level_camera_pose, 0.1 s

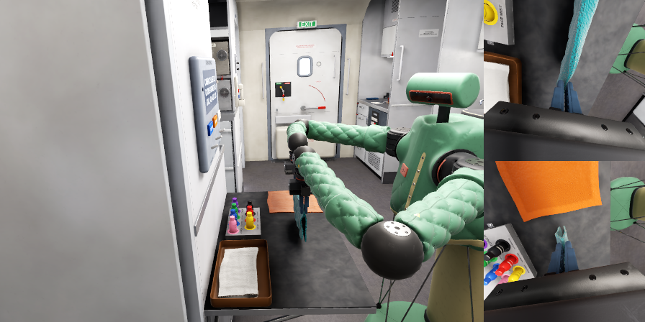R 222 541 1243, 0 100 0, 100 0 -4, 4. L 208 541 1028, 0 100 -1, 100 0 -4, 4. Base. Camera 694, -2 31 95, 100 5 0
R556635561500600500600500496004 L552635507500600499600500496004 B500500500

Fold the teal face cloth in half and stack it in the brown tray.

R555634560500600500600500496002 L552634506500600499600500496002
